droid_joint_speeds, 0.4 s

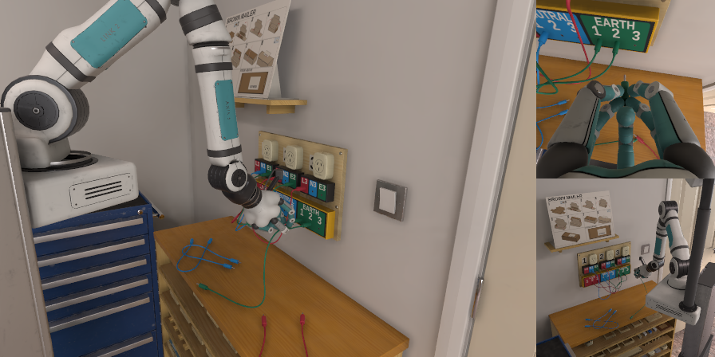R joints 42 39 135 -31 -41 149, 489 -265 228, 70 -17 -69, -68 -43 -59, 15, tips 0 -18 147, 17 -5 147, 4 7 143, 12 -17 93, -10 -2 144. Torso joints 942. Camera -250 -697 593, 81 53 -26, 55 -84 2

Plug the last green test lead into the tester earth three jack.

[-0.27, 0.02, -0.03, 0.72, -0.06, -0.10, 0.92, 0.000, 0.000, 0.000, 0.000, 0.000, 0.000, 0.000, 0.000, 0.000, 0.000, 0.000, 0.000, 0.000, 0.000, 0.000, 0.000]
